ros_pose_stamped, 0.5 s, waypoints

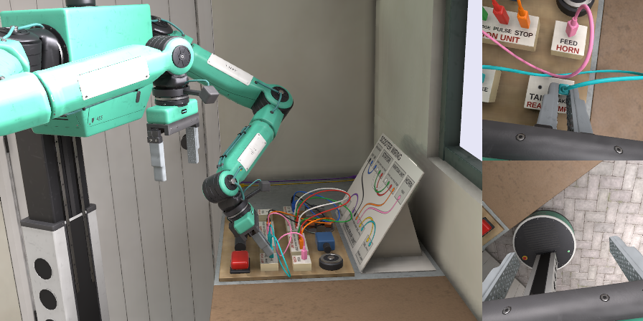R 456 -245 375, 0 0 -100, 1 -100 0, 110. L 485 96 54, 48 23 -84, 43 -91 0, 11. Base. Camera 1026 -1109 671, -43 86 -27, 90 43 -5
right_pose: {position: {x: 0.4556, y: -0.2451, z: 0.3754}, orientation: {x: -1.000, y: -0.005, z: 0.002, w: 0.000}}
right_gripper: {position: 0.1100}
left_pose: {position: {x: 0.4854, y: 0.0958, z: 0.0539}, orientation: {x: -0.937, y: -0.209, z: -0.273, w: 0.062}}
left_gripper: {position: 0.0108}
base: {forward: 0.0000, left: 0.0000, turn_left: 0.000}

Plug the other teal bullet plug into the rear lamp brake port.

right_pose: {position: {x: 0.4562, y: -0.2451, z: 0.3753}, orientation: {x: -1.000, y: -0.005, z: 0.002, w: 0.000}}
left_pose: {position: {x: 0.4858, y: 0.0969, z: 0.0396}, orientation: {x: -0.937, y: -0.209, z: -0.272, w: 0.062}}
left_gripper: {position: 0.0000}
